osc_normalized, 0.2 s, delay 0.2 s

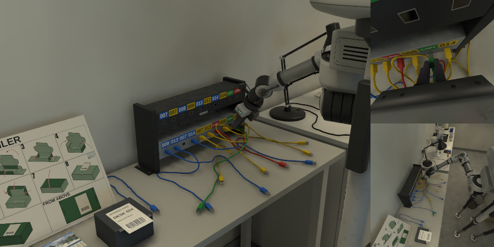R 806 -251 848, 57 1 -82, 2 -100 1, 13. Camera -183 848 1457, 71 -60 -38, -65 -76 -3

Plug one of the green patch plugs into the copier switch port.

[0.027, 0.000, 0.000, 0.000, 0.000, 0.000, 1.00]
